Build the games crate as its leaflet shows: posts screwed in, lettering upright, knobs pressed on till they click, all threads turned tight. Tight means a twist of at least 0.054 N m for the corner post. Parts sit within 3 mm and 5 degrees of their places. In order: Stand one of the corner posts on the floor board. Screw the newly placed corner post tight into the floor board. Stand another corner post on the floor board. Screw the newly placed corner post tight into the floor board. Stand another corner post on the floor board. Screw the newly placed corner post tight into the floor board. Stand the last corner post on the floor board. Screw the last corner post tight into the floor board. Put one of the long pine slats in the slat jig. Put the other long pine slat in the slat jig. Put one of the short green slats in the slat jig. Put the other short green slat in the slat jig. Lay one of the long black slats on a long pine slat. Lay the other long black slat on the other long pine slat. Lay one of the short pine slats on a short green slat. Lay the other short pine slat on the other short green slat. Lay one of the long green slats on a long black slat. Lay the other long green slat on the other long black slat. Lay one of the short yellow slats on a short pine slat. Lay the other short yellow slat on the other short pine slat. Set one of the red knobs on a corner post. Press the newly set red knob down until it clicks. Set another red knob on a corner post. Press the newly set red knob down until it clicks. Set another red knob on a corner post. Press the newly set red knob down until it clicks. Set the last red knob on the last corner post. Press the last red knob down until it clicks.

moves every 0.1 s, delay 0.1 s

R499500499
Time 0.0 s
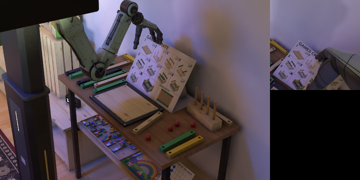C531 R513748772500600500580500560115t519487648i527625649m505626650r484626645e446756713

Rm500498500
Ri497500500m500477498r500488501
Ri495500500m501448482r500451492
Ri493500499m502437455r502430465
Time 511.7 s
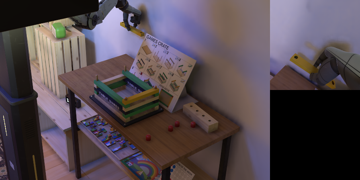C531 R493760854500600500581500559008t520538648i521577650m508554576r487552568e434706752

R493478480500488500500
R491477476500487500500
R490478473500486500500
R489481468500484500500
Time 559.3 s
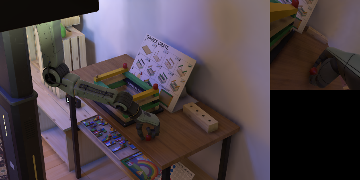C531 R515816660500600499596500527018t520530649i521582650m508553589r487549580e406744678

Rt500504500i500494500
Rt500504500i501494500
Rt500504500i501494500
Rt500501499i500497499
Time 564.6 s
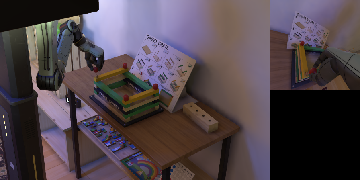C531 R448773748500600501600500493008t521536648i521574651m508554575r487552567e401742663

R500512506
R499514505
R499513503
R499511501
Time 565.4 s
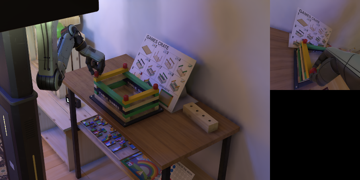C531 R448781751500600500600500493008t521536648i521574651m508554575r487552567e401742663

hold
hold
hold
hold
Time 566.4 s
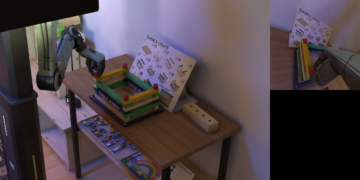C531 R448782751500600500600500493009t521536648i521574651m508554575r487552567e401742663

hold
Rt500500499i500501500
Rt500499500
Rt499495500i499505500m500500501r500500501
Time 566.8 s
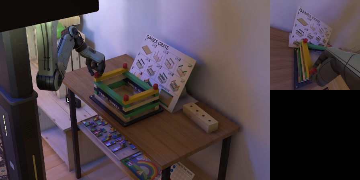C531 R448782751500600500600500493012t521534648i521576651m508554575r487552567e401742663

Rt499493500i499508499m500500502r500498505
Rt499495500i499506499m500498508r500499506
Rt499499500m500499505r500499506
Rt500502500m500499509r500499506
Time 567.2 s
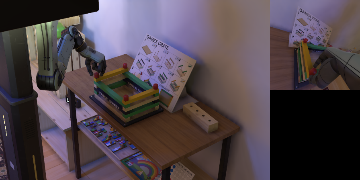C531 R448782751500600501600500493021t520528648i520583650m508553579r487550572e401742663

Ri500499500m500498505r500498505
Rt500501500m500499505r500499504
Rm500500503
hold
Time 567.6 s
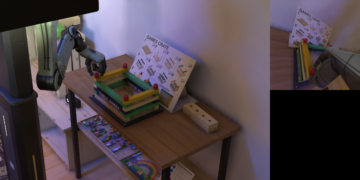C531 R448782751500600501600500493018t520530648i520583650m508551587r487549579e401742663

Rm500501502r500500501
hold
R499496500
R499488500
R502485499
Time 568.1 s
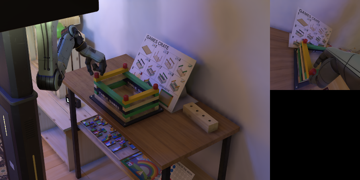C531 R448780751500600501600500493018t520530648i520583650m508552590r487549580e401742663

R509486499
R513491499
R514499499
R510506499
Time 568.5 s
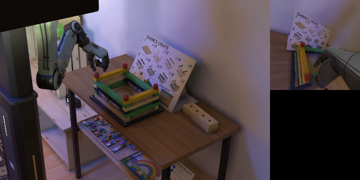C531 R453775751500600501600500493018t520530648i520583650m508552590r487549580e400743666

R504509499
R499509499
R498512498
R499514498
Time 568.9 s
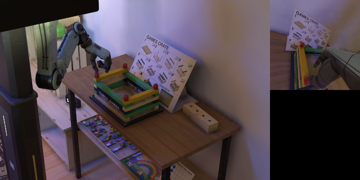C531 R455777751499600501600501493018t519530648i520583650m508552590r487549580e400743666

Rt500500501
R499510499
R499506498
R499500498
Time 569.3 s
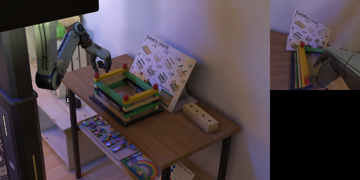C531 R455777751498600501600502493018t519530648i520583650m508552590r487549580e400743666

R498493499
R498490499
R498494499
R498499499
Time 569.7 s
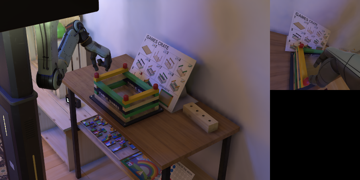C531 R455774750500600501600501493018t519530649i520583650m508552590r487549580e400743667

hold
hold
R499490500500497500500t500497500i499503500
R498477500500494500500t500493500i499507500
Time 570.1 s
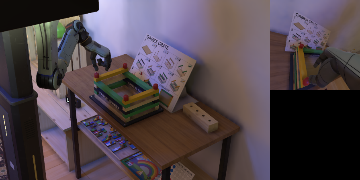C531 R455773750500600500600500493018t519530649i520583650m508552590r487549580e400743667

R498465499499490500500t500490500i499510500
R498461499499488499500t500490500i500510500
R499468500500489499500
R499479500500492500500
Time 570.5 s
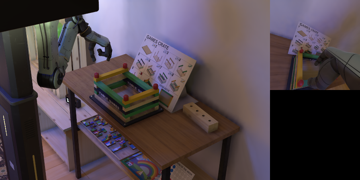C531 R455757751501600500600499509035t519519649i519594650m508552590r487549580e401743669

R499490499
hold
hold
hold
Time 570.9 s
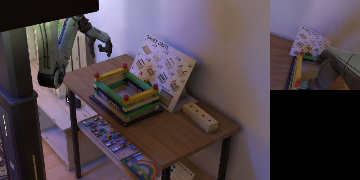C531 R455753750500600500599500514037t519517649i520596650m508552590r487549580e401743671

hold
hold
hold
hold
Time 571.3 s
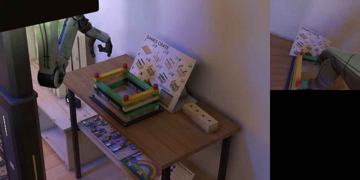C531 R455753750500600500599500514037t519517649i520596650m508552590r487549580e401743671

hold
hold
hold
hold
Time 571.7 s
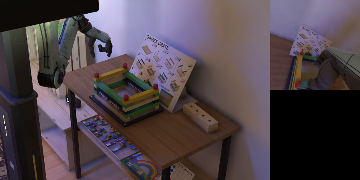C531 R455753750500600500599500514037t519517649i520596650m508552590r487549580e401743671

done
